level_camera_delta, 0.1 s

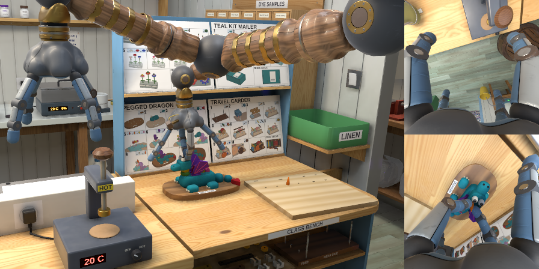R -37 478 1503, 8 100 4, -32 -2 95, 4, tips 0 -12 178, 134 0 168, -1 12 178, -135 0 166. L -300 233 909, 0 100 0, 54 0 84, 195, tips 0 110 179, 110 0 179, 0 -110 179, -110 0 179. Base. Camera 1490, 1 26 97, 100 -4 0

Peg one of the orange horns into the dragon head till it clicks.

R502506501500500500496t500521485i497500502m500468476r508500505 L500500500 B500500500
